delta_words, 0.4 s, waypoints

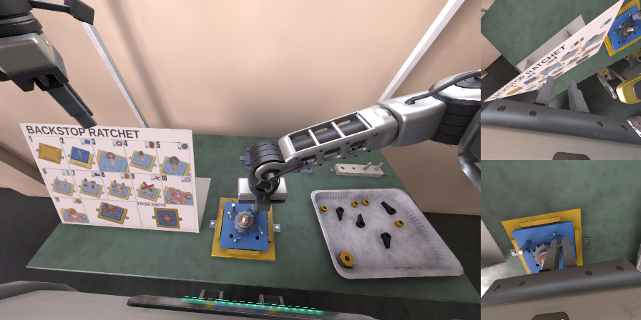R 51 439 191, 1 100 -1, 100 -1 1, 9. L -282 170 248, 0 100 0, 63 0 -78, 30. Base. Head 4 50. Camera 502, 0 77 64, 100 0 0

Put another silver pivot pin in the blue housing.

R up 3 open 15 L right 0 B500500500 E499500
